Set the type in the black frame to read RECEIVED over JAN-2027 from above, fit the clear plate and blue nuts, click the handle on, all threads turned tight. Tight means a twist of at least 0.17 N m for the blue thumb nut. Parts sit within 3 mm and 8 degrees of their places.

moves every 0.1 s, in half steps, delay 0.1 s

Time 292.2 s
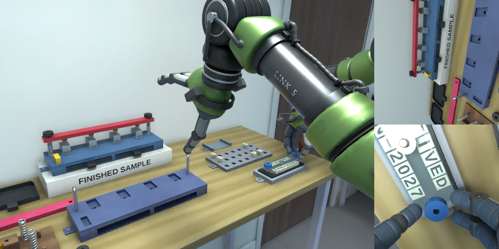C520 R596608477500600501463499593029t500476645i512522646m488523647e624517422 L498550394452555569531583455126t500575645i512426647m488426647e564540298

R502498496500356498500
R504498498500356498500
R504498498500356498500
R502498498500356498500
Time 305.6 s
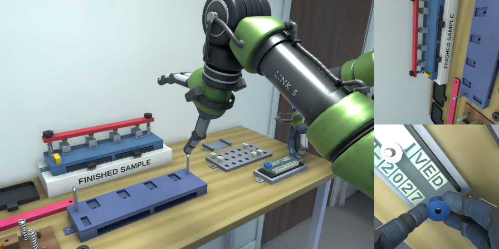C520 R596609476500600500498500600011t500485644i512514646m488513646e627518421 L498550393452555569531583455126t500575645i512426647m488426647e564540298

hold
R500498498500532500500
R500498498500560500500
R500498498500584500500
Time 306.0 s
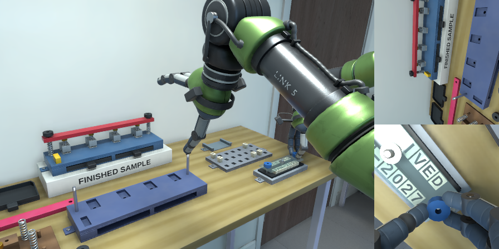C520 R596609476500600500502500600012t500485644i512514646m488513646e628518421 L498550394453555569531583455126t500575645i512426647m488426647e564540298

R500498498500586502500
R502498498500566502500
Rm500474487
hold
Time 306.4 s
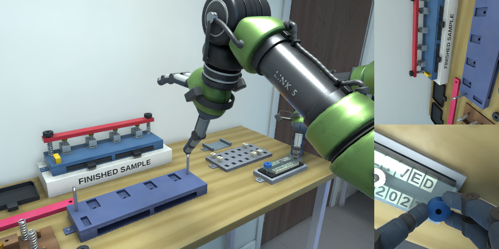C520 R596609476500600500544500590012t500485644i512514646m488514646e632523416 L498550393453555569531583455126t500575645i512426647m488426647e564540298

R502498498
hold
hold
R502498498500546500500
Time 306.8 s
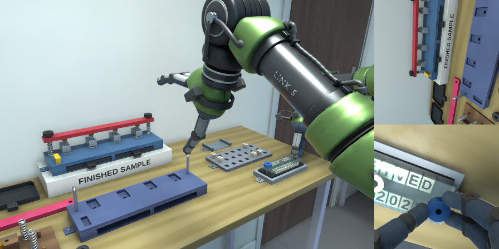C520 R596609476500600500549500587012t500485644i512514646m488514646e633524415 L498550394453555569531583455126t500575645i512426647m488426647e564540298

R500498498500582500500
R500498498500580500500
R502498498498552500500
hold
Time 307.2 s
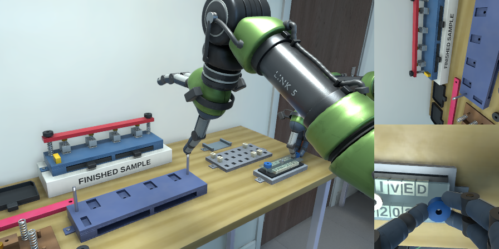C520 R595609476500600500575500567012t500485644i512513646m488515647e636528410 L498550393453555569531583455126t500575645i512426647m488426647e564540298

Ri500480490m500471485
Ri500482491
hold
Rt500515493i500491496m500484494
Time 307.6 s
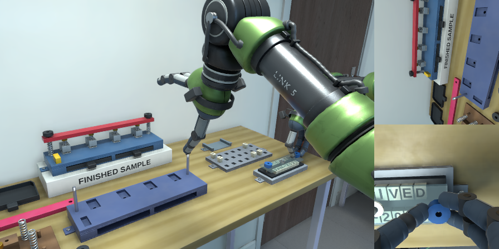C520 R595609477500600500579500561011t500485644i512511645m488516647e636528409 L498550394453555569531583455126t500575645i512426647m488426647e564540298

Rt500499500i500500501m500499500
Rt500499500i500501500m500501500
Rt500498500i500503500m500503500
Rt500498500i500503500m500504500
Rt500493500i500511500m500509500
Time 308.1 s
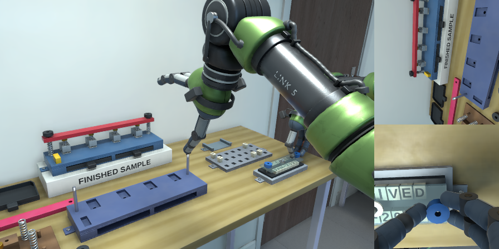C520 R596609477500600500579500561016t500482645i512513646m488517647e637528409 L498550394453555569531583455126t500575645i512426647m488426647e564540298

Rt500487500i500516500m500510499
Ri500515500m500508500
Rt500494501i500508501m500504500
Rt500500501i500502500
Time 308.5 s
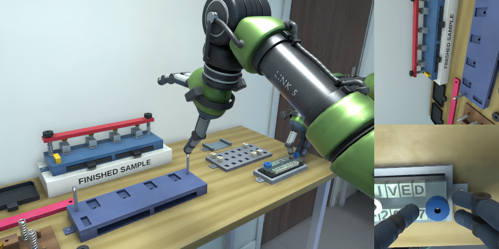C520 R596609476500600499579501561038t500471645i512526646m488527647e637529409 L498549393453555569531584455126t500575645i512426647m488426647e564540298

hold
R500498498
R500488498504500502500
R502472498508500504500t500501500
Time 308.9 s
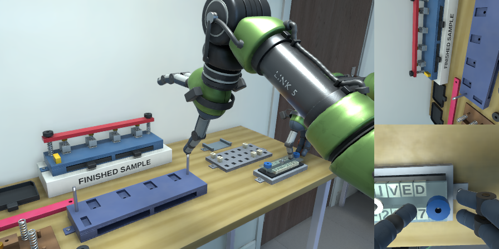C520 R596609476500600499579501561040t500471646i512529646m488528647e637528409 L498550393453555569531583455126t500575645i512426647m488426647e564540298

R502460496512494505500
R500458496514482505500i500499501
R498470492516466505500
R494482490518448505500
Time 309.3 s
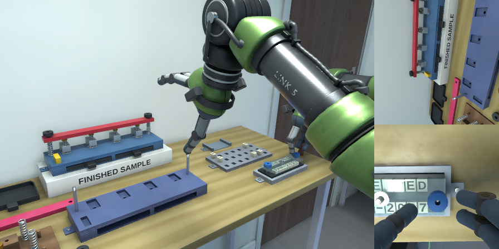C520 R596603476497600506576499566040t500471646i512528646m488528647e638531404 L498549394452555569531583455126t500575645i512426647m488426647e564540298

R489492488522434503500
R485496487526420501500
R483498485528408497500
R481500481530398493500
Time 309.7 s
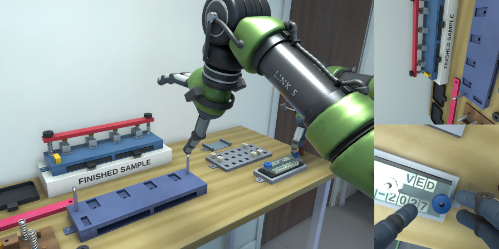C520 R594602475491598517546489588039t500471646i512528647m488528647e638532402 L498550394453555569531583455126t500575645i512426647m488426647e564540298

R477500479529390487500
R473498477529382481500
R469498477525376475500
R469498475523370471500
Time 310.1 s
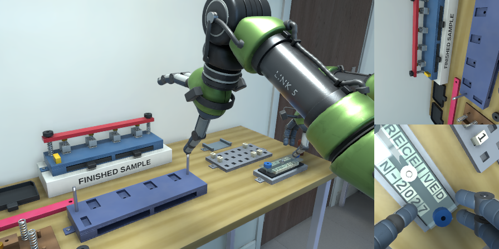C520 R590602472485595526484472595039t500471646i512528647m488528647e635533398 L498549393452555569531583455126t500575645i512426647m488426647e564540298

R467498476520366467500
R467498476520362465500
R465498474518358463500
R465498474516356461500
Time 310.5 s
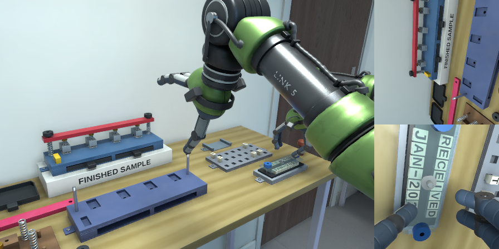C520 R584602469482595525419472552039t500471646i512528647m488528647e631533395 L498550394453555569531583455126t500575645i512426647m488426647e564540298

R465498474512354459500
R467498476508354460500
R467496476504356462500
R469498475500358466500
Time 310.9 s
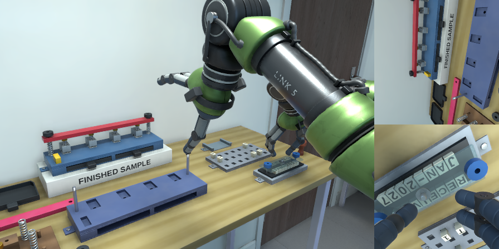C520 R578602465486597517405491472039t500471646i512528647m488528647e629534389 L498550393453555569531583455126t500575645i512426647m488426647e564540298

R469498477499360470500
R471498479499364474500
R473498479499370480500
R475498481499378484500
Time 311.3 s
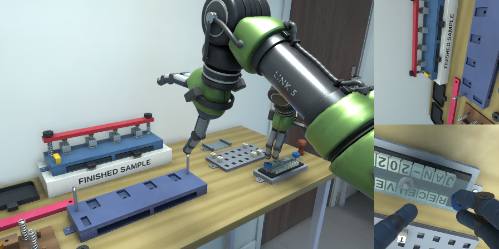C520 R572602461493599507453503412039t500471646i512528647m488528647e631536384 L498550393453555569531583455126t500575645i512426647m488426647e564540298

R477498483499386488500
R479498485500394492500
R483500489500404494500
R486500491500416496500
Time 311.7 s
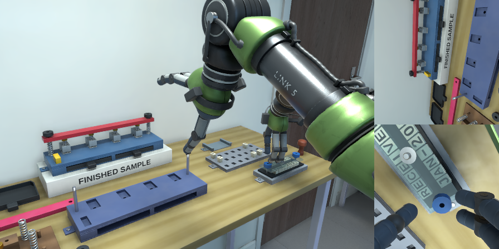C520 R568602458497600503517503401039t500471646i512528647m488528647e636538380 L498550393453555569531583455126t500575645i512426647m488426647e564540298

R492504492498432496500
R494508496498448496500
R498510498498464496500
hold
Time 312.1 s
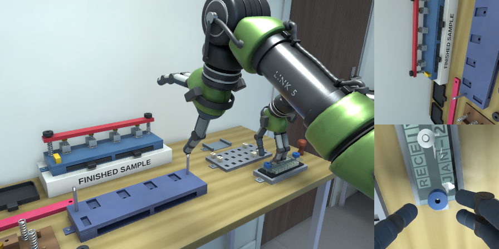C520 R567603457499600501552501415039t500471646i512528647m488528647e637538380 L498550393453555569531583455126t500575645i512426647m488426647e564540298

hold
hold
hold
hold
R502508498t500503499i500498499m500498499
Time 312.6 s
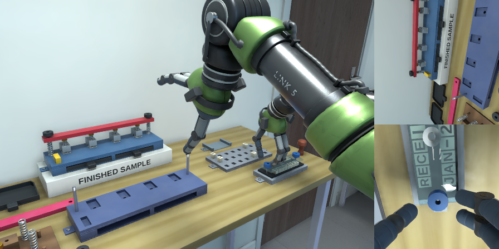C520 R566603457500600501557501418039t500471646i512528647m488528647e637538380 L498550393453555569531583455126t500575645i512426647m488426647e564540298

R502516498t500510497i500492498m500492498
R502522498t500503499i500497499m500498499
R502520498t500509497i500492498m500492498
R500516500t500498501i500501501m500500501
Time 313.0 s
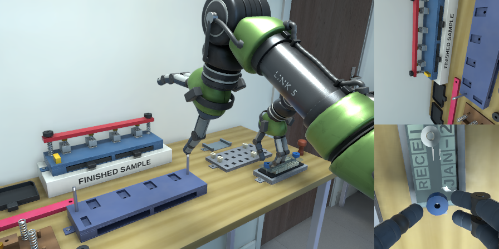C520 R567606457500600501557501418029t500477644i512523646m488523646e637538381 L498550393453555569531583455126t500575645i512426647m488426647e564540298

R500510500t500504500i500497500m500497500
Rt500496502i500503501m500502501
R502502498m500502501
R502500498m500502501
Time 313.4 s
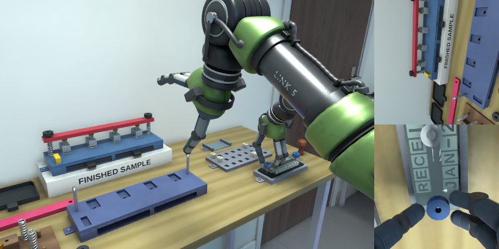C520 R566608457500600501557501418027t500478645i512522646m488522646e636538381 L498550393453555569531583455126t500575645i512426647m488426647e564540298

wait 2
R500500498t500504500i500497500m500496500
R500500498500502500500i500496500m500495500
R500500498500504500500t500504500m500495500
R500500498500506500500t500504500i500496500m500495500
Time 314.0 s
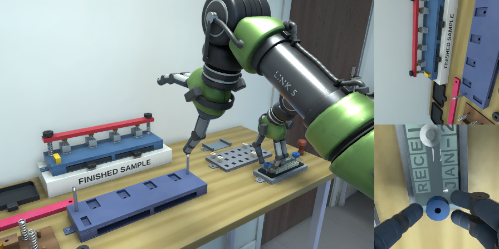C520 R566608457500600501557501418026t500478645i512522646m488521647e636538381 L498550393453555569531583455126t500575645i512426647m488426647e564540298

R500500498500506500500t500504500i500496500m500495500
R500498498500508500500t500504500i500496500m500495500
R502498498500512500500t500499500i500496500m500495500
R502498498500516500500t500499500i500499500m500499500
